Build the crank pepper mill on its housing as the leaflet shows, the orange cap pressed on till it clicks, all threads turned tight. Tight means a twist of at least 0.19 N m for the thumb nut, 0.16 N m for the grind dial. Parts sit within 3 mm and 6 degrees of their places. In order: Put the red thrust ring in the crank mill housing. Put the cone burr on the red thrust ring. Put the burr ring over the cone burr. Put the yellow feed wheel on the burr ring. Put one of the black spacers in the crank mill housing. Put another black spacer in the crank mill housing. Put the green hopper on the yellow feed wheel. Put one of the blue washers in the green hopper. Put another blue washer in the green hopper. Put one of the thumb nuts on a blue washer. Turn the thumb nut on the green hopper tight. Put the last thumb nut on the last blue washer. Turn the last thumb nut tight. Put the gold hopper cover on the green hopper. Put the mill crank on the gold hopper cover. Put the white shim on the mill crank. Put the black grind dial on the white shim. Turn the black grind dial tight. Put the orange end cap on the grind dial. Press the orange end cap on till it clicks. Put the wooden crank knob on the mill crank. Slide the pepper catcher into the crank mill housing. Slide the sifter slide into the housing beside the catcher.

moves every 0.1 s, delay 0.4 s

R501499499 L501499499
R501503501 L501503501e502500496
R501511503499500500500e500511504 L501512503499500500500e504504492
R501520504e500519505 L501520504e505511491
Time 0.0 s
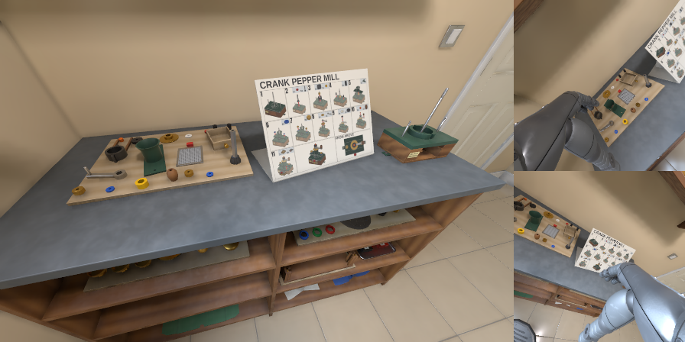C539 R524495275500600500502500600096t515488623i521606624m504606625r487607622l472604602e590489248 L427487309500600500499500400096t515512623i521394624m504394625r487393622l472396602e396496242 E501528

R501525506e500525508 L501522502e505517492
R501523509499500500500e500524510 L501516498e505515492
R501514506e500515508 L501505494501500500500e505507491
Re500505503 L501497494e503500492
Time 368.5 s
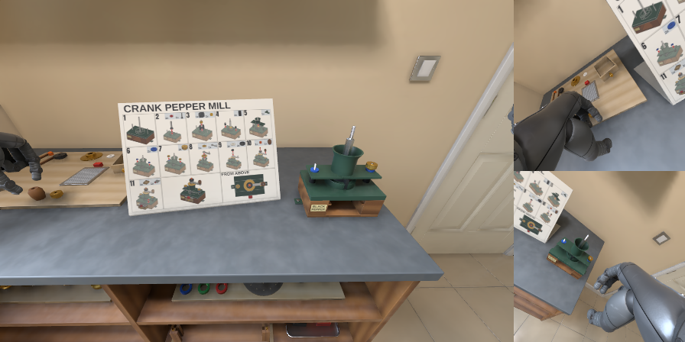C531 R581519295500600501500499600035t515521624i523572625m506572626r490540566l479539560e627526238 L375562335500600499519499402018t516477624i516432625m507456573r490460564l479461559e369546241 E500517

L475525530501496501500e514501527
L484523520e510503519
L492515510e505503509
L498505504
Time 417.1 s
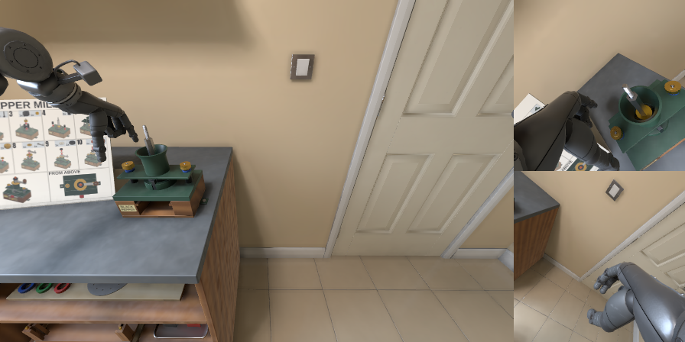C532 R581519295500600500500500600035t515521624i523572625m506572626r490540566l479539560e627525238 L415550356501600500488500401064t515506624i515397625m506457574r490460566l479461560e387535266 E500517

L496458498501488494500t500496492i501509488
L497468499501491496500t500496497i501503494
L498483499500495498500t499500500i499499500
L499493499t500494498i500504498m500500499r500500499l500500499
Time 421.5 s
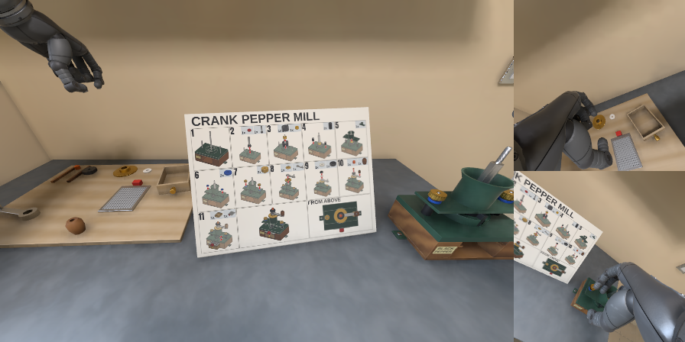C532 R581519295500600500500500600035t515521624i523572625m506572626r490540566l479539560e627525238 L413520356516599503519500402026t516481606i516424607m506456575r490460566l478461560e402519269 E500517

B501506500
hold
hold
hold
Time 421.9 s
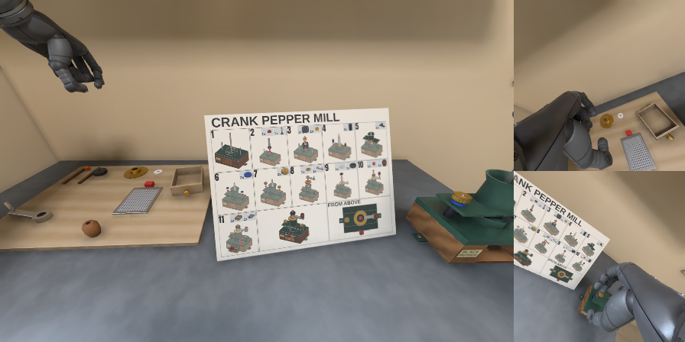C532 R581519295500600500500500600035t515521624i523572625m506572626r490540566l479539560e627525238 L413520356516599503519500402026t516481606i516424607m506456575r490460566l478461560e402519269 E500517

hold
hold
hold
hold
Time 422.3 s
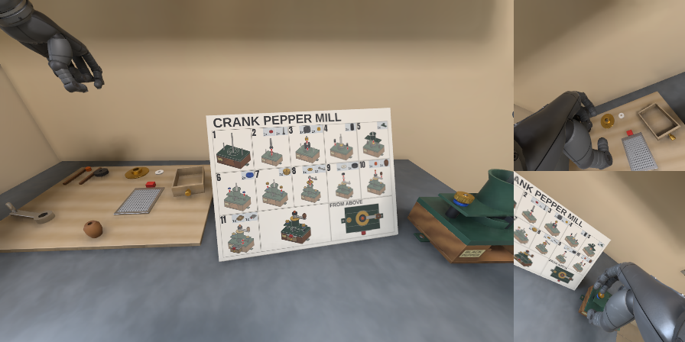C532 R581519295500600500500500600035t515521624i523572625m506572626r490540566l479539560e626525238 L413520356515599503519500402026t516481606i516424607m506456575r490460566l478461560e401519269 E500517

L497509504501497499500
L494521510501494497500
L489534517501491495500
L487541520502489494500
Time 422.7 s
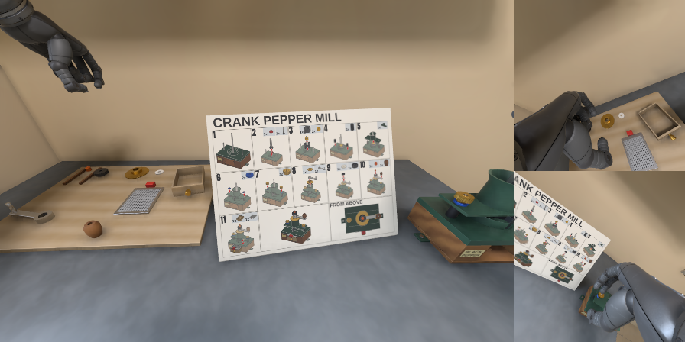C532 R581519295500600500500500600035t515521624i523572625m506572626r490540566l479539560e627525238 L413520356515599503519500402026t516481606i516424607m506456575r490460566l478461560e401519269 E500517

L487546522503487494500
L487546522503487494500
L487547523503487494500e492520505
L487547523503487494500
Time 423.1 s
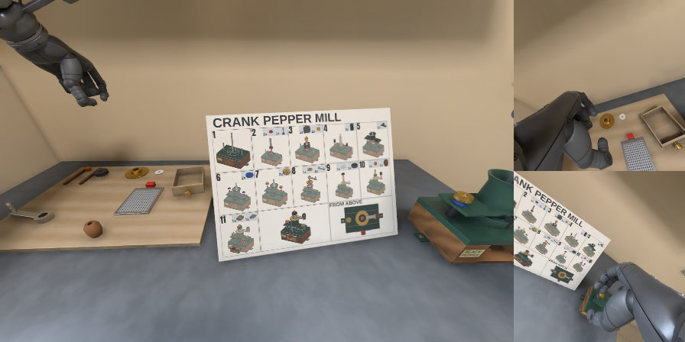C532 R581519295500600500500500600035t515521624i523572625m506572626r490540566l479539560e627525238 L410531363520598506529500404026t516481606i516424607m506456575r490460566l478461560e397526270 E500517

L487547523503486495500
L487547523504486495500
L487547523504487495500
L487547522504487494500
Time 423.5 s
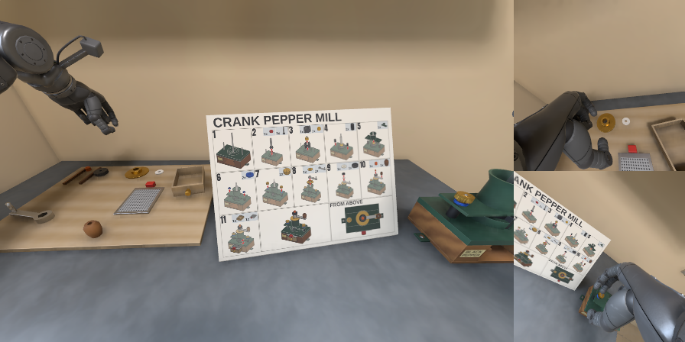C532 R581519295500600500500500600035t515521624i523572625m506572626r490540566l479539560e627525238 L406548371526596513544500410026t516481606i516424607m506456575r490460566l478461560e393533271 E500517

L487546522504487495500
L489543521504488495500e509518512
L492535515503491497500
L495526507502495498500
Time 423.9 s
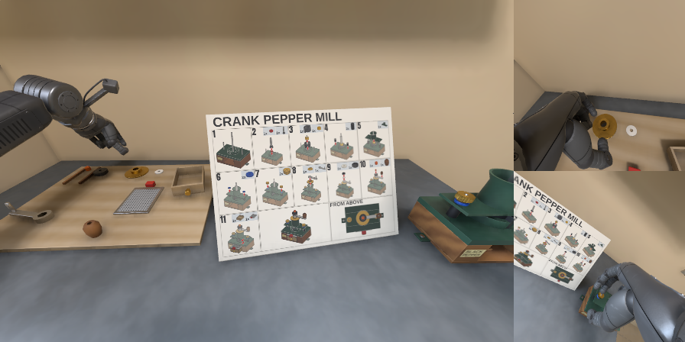C532 R581519295500600500500500600035t515521624i523572625m506572626r490540566l479539560e627525238 L401567381529593522560500420026t516481606i516424607m506456575r490460566l478461560e392541273 E500517

L499515501501498500500
hold
hold
hold
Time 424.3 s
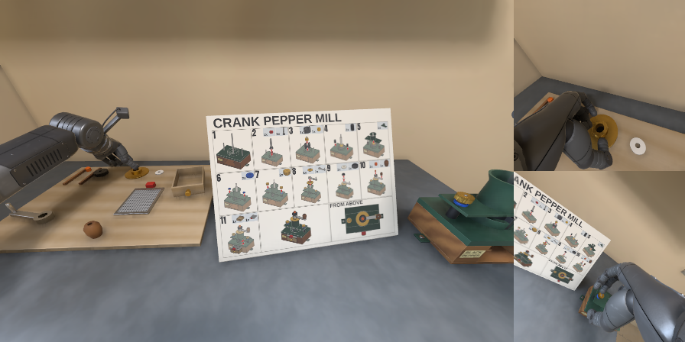C532 R581519295500600500500500600035t515521624i523572625m506572626r490540566l479539560e627525238 L397584389531590530571499429026t516481606i516424607m506456575r490460566l478461560e395549277 E500517

L500498499
L499499500
L496505502
L494511504
L495513503
L497511501
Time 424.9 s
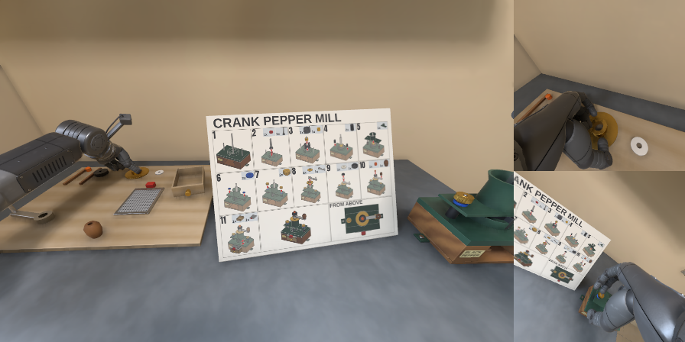C532 R581519295500600500500500600035t515521624i523572625m506572626r490540566l479539560e627525238 L397586389531590531571500430026t516481606i516424607m506456575r490460566l478461560e394551278 E500517

L499505499501499500500
L499501499
hold
hold
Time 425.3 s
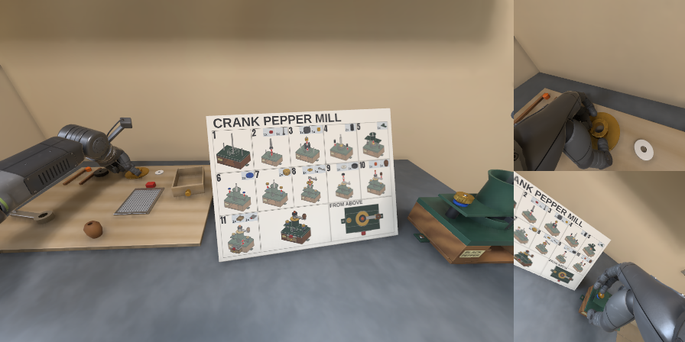C532 R581519295500600500500500600035t515521624i523572625m506572626r490540566l479539560e627525238 L395590391531590531571500430026t516481606i516424607m506456575r490460566l478461560e396554279 E500517

hold
hold
hold
L501499498
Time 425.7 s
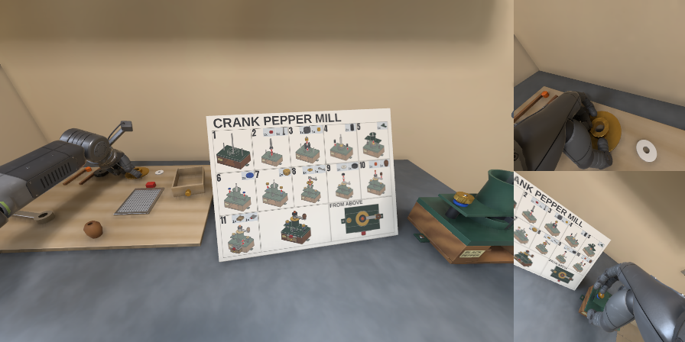C532 R581519295500600500500500600035t515521624i523572625m506572626r490540566l479539560e627525238 L394592391531590532572500430026t516481606i516424607m506456575r490460566l478461560e396554279 E500517

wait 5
L500500499
L500501499
L500502499
L500503499t501501500
L500499499t501501501
hold
Li500500501
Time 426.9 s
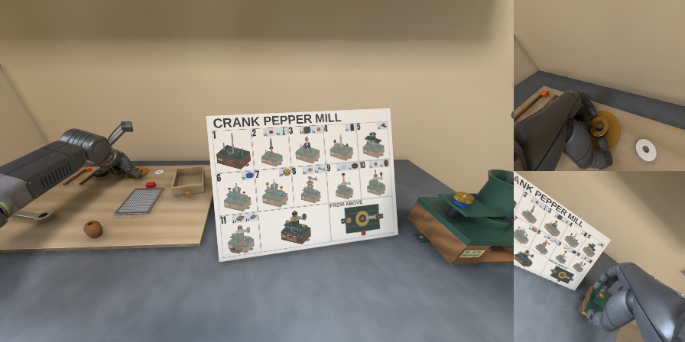C532 R581519295500600500500500600035t515521624i523572625m506572626r490540566l479539560e627525238 L395592391531590532572500430026t516481606i516424607m506456574r490460566l478461560e395554279 E500517

Lt499500500
hold
hold
Lt500496500i500504500
L501499499t500495500i500505500
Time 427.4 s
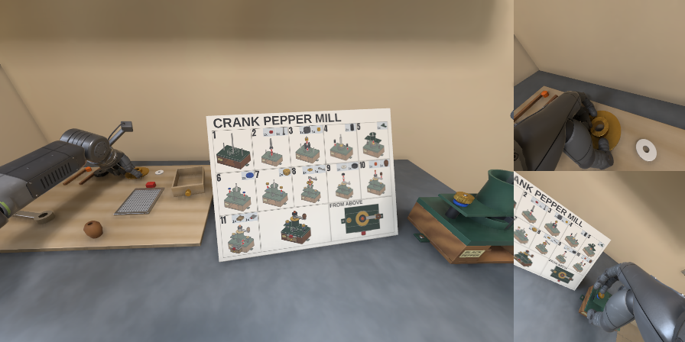C532 R581519295500600500500500600035t515521624i523572625m506572626r490540566l479539560e627525238 L395592391531590532572500430027t517482607i516425608m506456574r490460566l478461560e395554279 E500517

Li500505500
Li501505500
Lt500502500i501505500
Lt500504500i501505500
Lt500499499i500501499l501500499
Lt500495499i500503498m500500497r500500498l501500498
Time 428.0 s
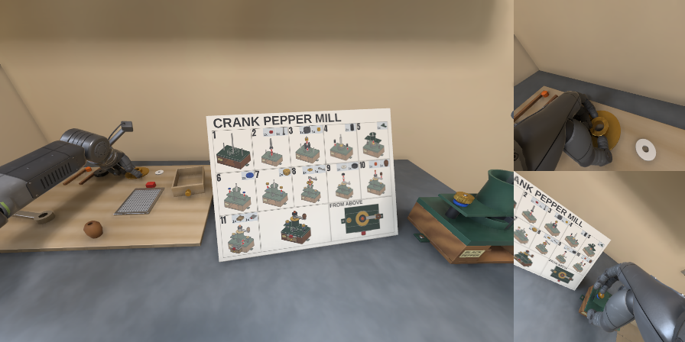C532 R581519295500600500500500600035t515521624i523572625m506572626r490540566l479539560e627525238 L395592391531590532572500430020t517478607i517430608m506456574r490460566l478461560e395554279 E500517

Lt500492498i500505497r500500497l501500497
Li501505498m500500497
L499497499t500496499i501505499m500500497r500500497l501500497
L500491499t500498499i501504499m500500497r500500497
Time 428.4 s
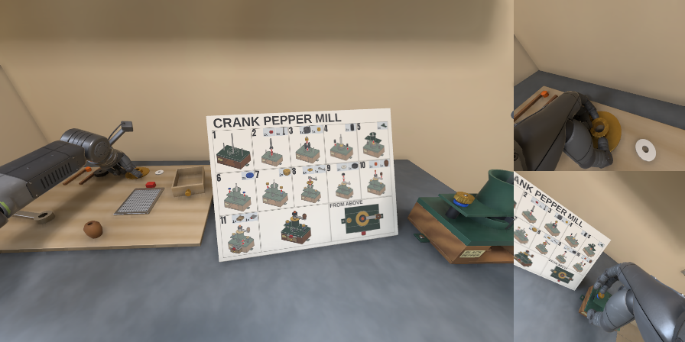C532 R581519295500600500500500600035t515521624i523572625m506572626r490540566l479539560e627525238 L395592391531590532572500430019t517478606i517433607m506456574r490460566l479461559e395554279 E500517

L504482498500501500500t500498499m500500497l500500498
L515471494500503500500m500500497r500499497l500499498
L526463490500505500500m500500497
L536460487500507500500i501505498
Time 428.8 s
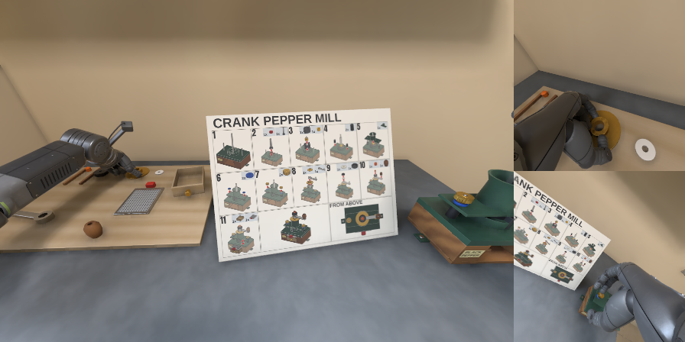C532 R581519295500600500500500600035t515521624i523572625m506572626r490540566l479539560e627525238 L395592391531590532572500430017t517476607i517432608m506456570r490460563l479461556e395554279 E500517

L543459485500508500500t500497499i501506498m500499498r499499498l500499498
L546460484500509500500t500496498m500499498e501482496
L546460484500509500500t500495498i501507497m500499498r500499498e504480498
L545460484500509500500t500494497i501508497m500500498r500499498l500499499e507480500
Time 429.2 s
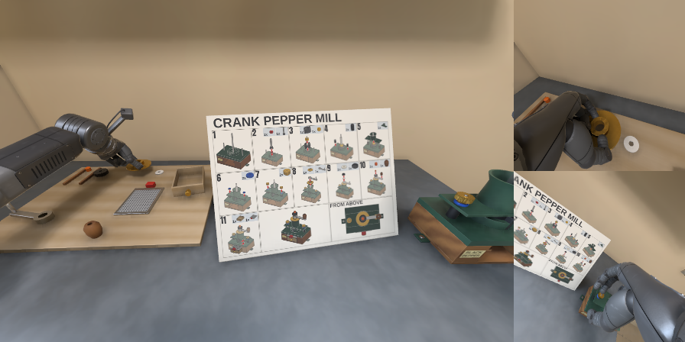C532 R581519295500600500500500600035t515521624i523572625m506572626r490540566l479539560e627525238 L402581389532590530569500427017t517476607i518432608m506456566r490459559l479460554e395550278 E500517

L546460485500509499500l500499499e510483502
L546459485500510499500r500499499e513482504
L546460485500510500500i501507497l500500499e515481505
L546460484500509500500e518479505
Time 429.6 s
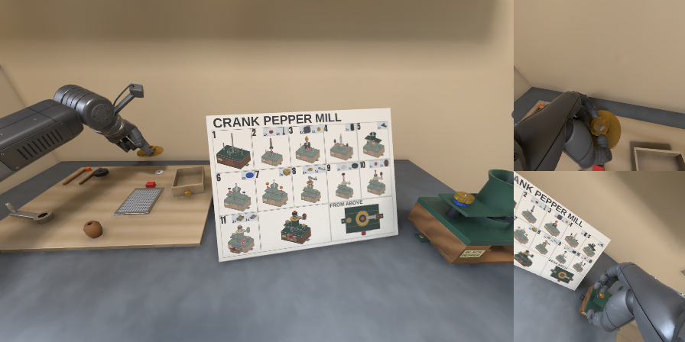C532 R581519295500600500500500600035t515521624i523572625m506572626r490540566l479539560e627525238 L419565383535590527560501420018t517476607i518432608m506455564r490459558l479459552e394543276 E500517

L545461484500509500500
L545460484500509500500
L546461484500509500500
L548463484500509500500
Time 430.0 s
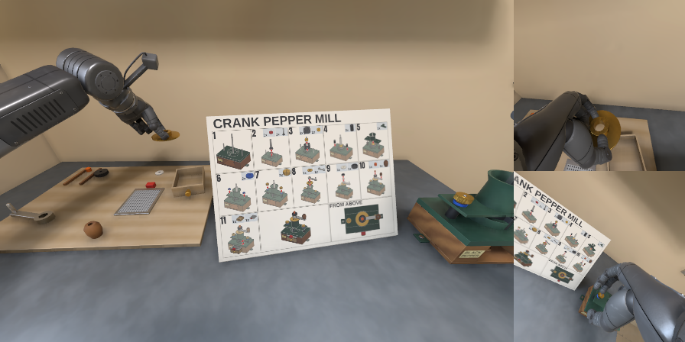C532 R581519295500600500500500600035t515521624i523572625m506572626r490540566l479539560e627525238 L438550377538590522549501413017t517476607i517432608m506455563r490458556l478458551e399536277 E500517

L549468484500510499500
L552474482500511499500e526484504
L553481482500511500500
L556487481500511500500
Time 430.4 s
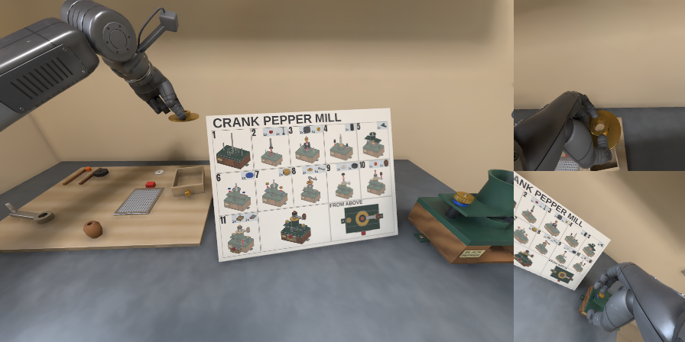C532 R581519295500600500500500600035t515521624i523572625m506572626r490540566l479539560e627525238 L458533370541590516536500407017t517476607i517432608m506455563r490458556l478458551e409526279 E500517

L557494481500511500500
L557498481500511499500
L557498480500511499500e528494505
L557499480500511500500
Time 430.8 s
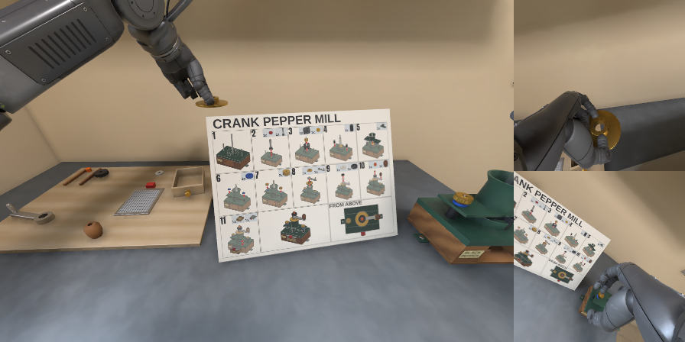C531 R581519295500600500500500600035t515521624i523572625m506572626r490540566l479539560e627526238 L477526364543590511524500403017t517476607i517432608m506455563r490458556l478458551e417522281 E500517

L557498480500511500500
L557498480500512500500
L556498481500511499500
L556499481500511499500e541498501
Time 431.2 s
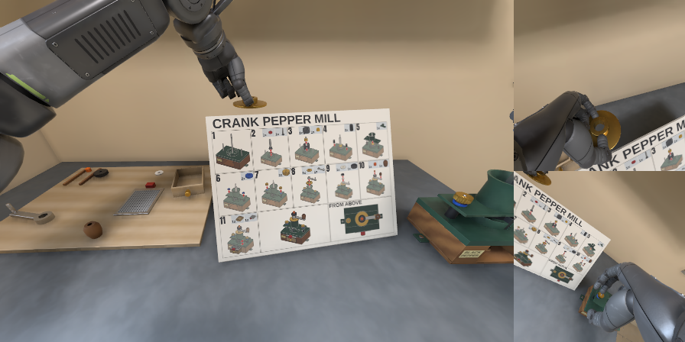C532 R581519295500600500500500600035t515521624i523572625m506572626r490540566l479539560e626525238 L500525357544590504509500400017t517476607i517432608m506455563r490458556l478458551e427520283 E500517

L553499482500510499500e540496497
L543498485501509500500e534493493
L530497489501506500500e526492492
L514498494e514496495
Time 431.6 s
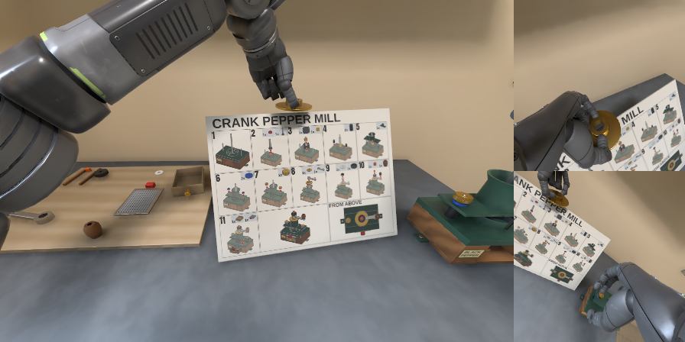C532 R581519295500600500500500600035t515521624i523572625m506572626r490540566l479539560e626525238 L526525348544590496492500400017t517476607i517432608m506455563r490458556l478458551e445519285 E500517

L503498497e506498498
Le501500500
hold
hold
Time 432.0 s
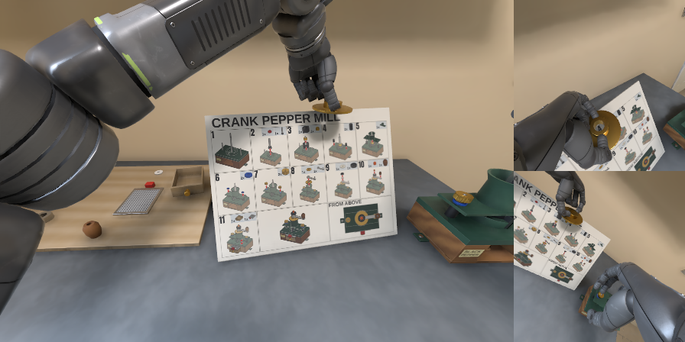C532 R581519295500600500500500600035t515521624i523572625m506572626r490540566l479539560e626525238 L539525344543590492483500402017t517476607i517432608m506455563r490458556l478458551e454517282 E500517

B501495494
B502485481
B504471463
B505458448
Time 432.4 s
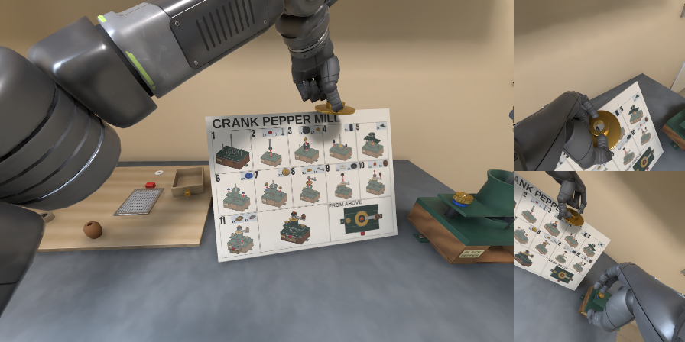C531 R581519295500600500500500600035t515521624i523572625m506572626r490540566l479539560e626525238 L540525344543590492483500402017t517476607i517432608m506455563r490458556l478458551e455516282 E500517

B506449437
B506446433
B506447433
B506453441
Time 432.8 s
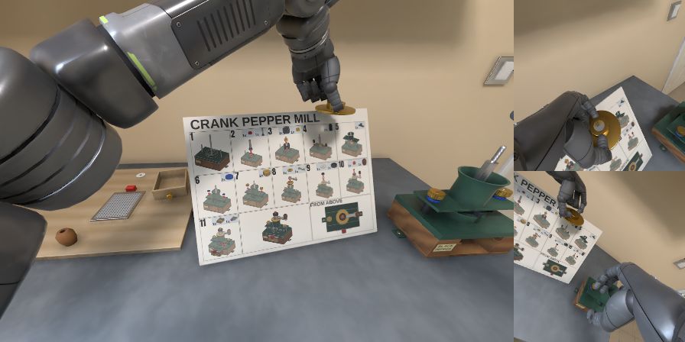C531 R582519295501600500500500600035t515521624i523572625m506572626r490540566l479539560e628526238 L540525344544589492483500402017t517476607i517432608m506455563r490458556l478458551e458516282 E500517

B505463453
B503475469
Lt499495497 B501489486
hold
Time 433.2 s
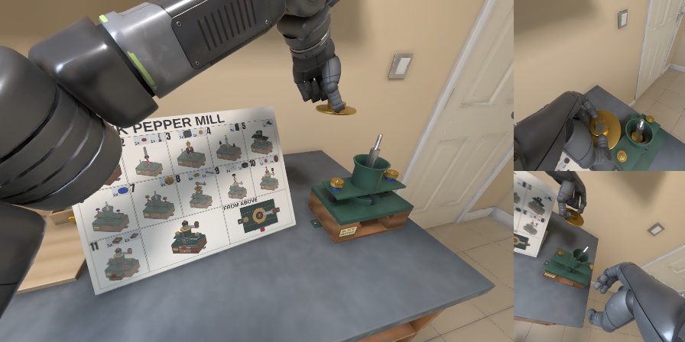C532 R581520295499600500500500600035t515521624i523572625m506572626r490540566l479539560e622526240 L540526344543590492483500402017t517476607i517432608m506455563r490458556l478458551e450516280 E500517

hold
hold
hold
hold
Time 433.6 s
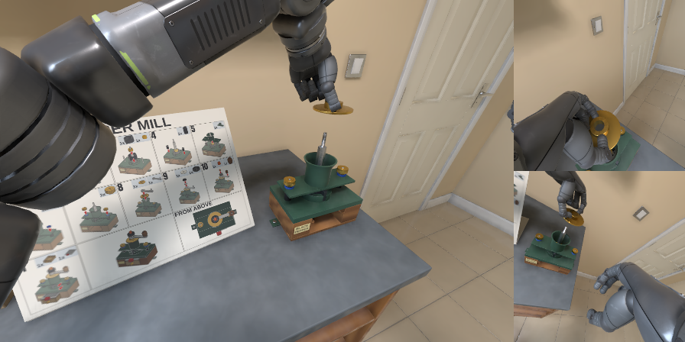C531 R580519295500600500499500600035t515521624i523572625m506572626r490540566l479539560e624525238 L539525344543590493483500401017t517476607i517432608m506455563r490458556l478458551e452516282 E500517

hold
hold
hold
hold
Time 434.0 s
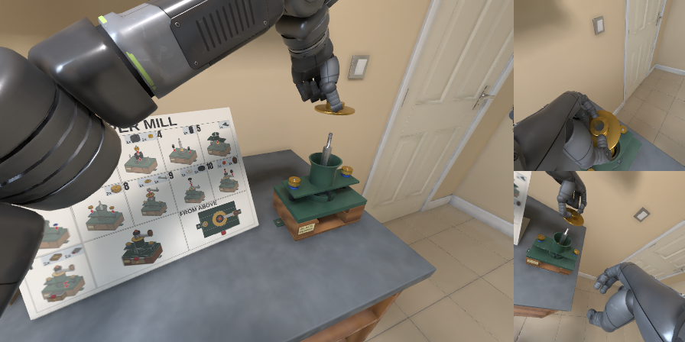C531 R581519295500600500500500600035t515521624i523572625m506572626r490540566l479539560e626525238 L540525344543590492483500402017t517476607i517432608m506455563r490458556l478458551e455516282 E500517

hold
L499509498
L498518498
L497525498
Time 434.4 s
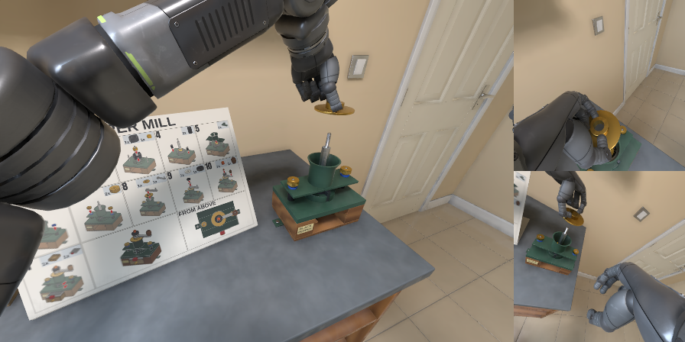C531 R581519295500600500500500600035t515521624i523572625m506572626r490540566l479539560e626525238 L540525344543590493483500401017t517476607i517432608m506455563r490458556l478458551e455516282 E500517

L498524498500501499500
L499523498
L499521498
L499518498
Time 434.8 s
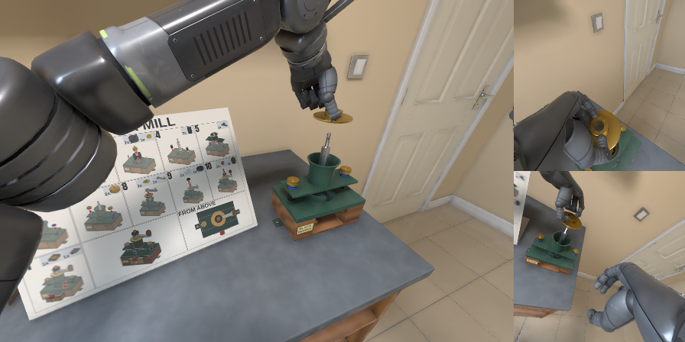C531 R581519295500600500500500600035t515521624i523572625m506572626r490540566l479539560e626525238 L539532344543590493483500401017t517476607i517432608m506455563r490458556l478458551e451519284 E500517

L498515499e495504502
L498509499
hold
hold
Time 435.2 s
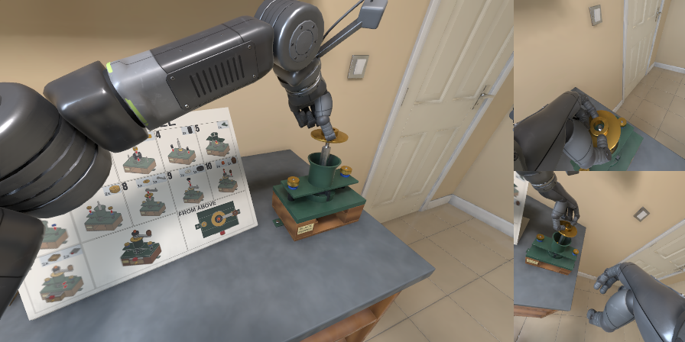C531 R581519295500600500500500600035t515521624i523572625m506572626r490540566l479539560e626525238 L540541343544589492482500402017t517476607i517432608m506455563r490458556l478458551e447523287 E500517

hold
hold
hold
hold
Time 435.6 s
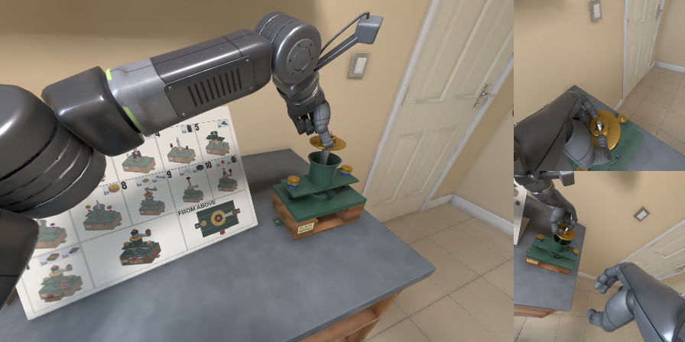C532 R581519295500600500500500600035t515521624i523572625m506572626r490540566l479539560e626525238 L540543343544589492482500402017t517476607i517432608m506455563r490458556l478458551e446523286 E500517

L498499499
hold
L498498499
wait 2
L499499499
L500502499500499500500
L500504499
L500503498
L498502499
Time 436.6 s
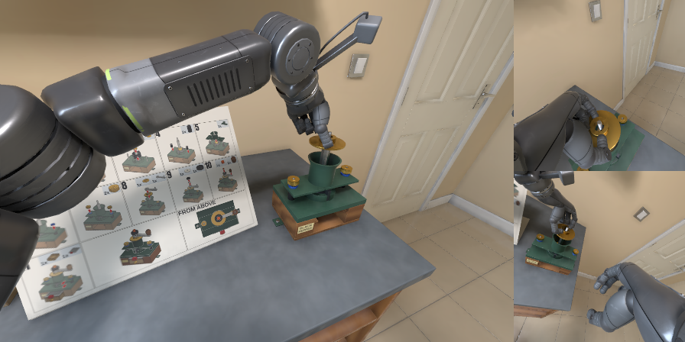C532 R581519295500600500500500600035t515521624i523572625m506572626r490540566l479539560e626525238 L539543343544589492482500402017t517476607i517432608m506455563r490458556l478458551e446523286 E500517

L498502499
L498504499
L499504499
L499505499
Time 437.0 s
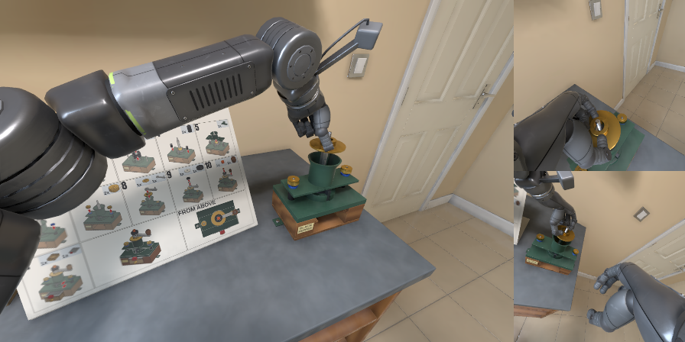C532 R581519295500600500500500600035t515521624i523572625m506572626r490540566l479539560e626525238 L540545343544590492483500402017t517476607i517432608m506455563r490458556l478458551e446523287 E500517

L499504498
L499505498
L498504499
L499505499
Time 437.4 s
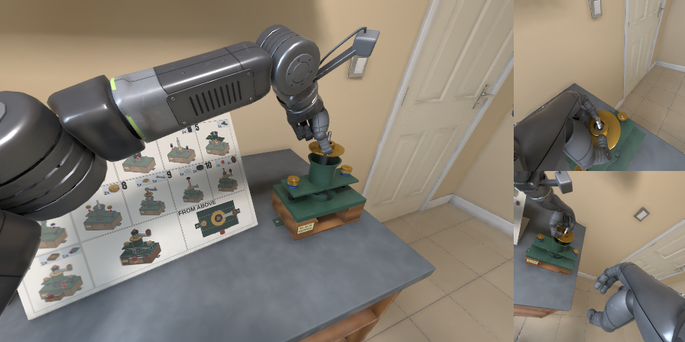C532 R581519295500600500500500600035t515521624i523572625m506572626r490540566l479539560e626525238 L540547343544590492483500402017t517476607i517432608m506455563r490458556l478458551e445524287 E500517

L499505499
L499505499
L498504499
L499503499
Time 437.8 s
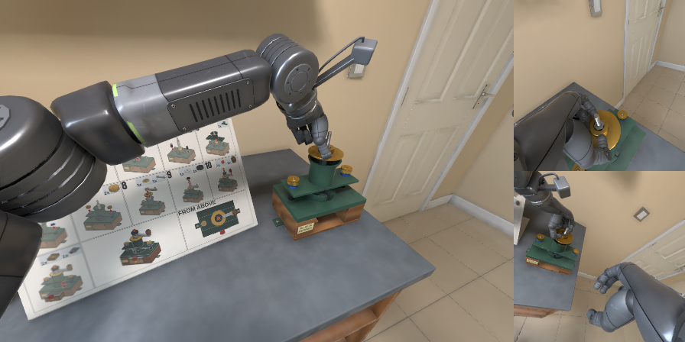C532 R581519295500600500500500600035t515521624i523572625m506572626r490540566l479539560e626525238 L540549343544589492483500402017t517476607i517432608m506455563r490458556l478458551e444525288 E500517

L499501498
hold
hold
hold
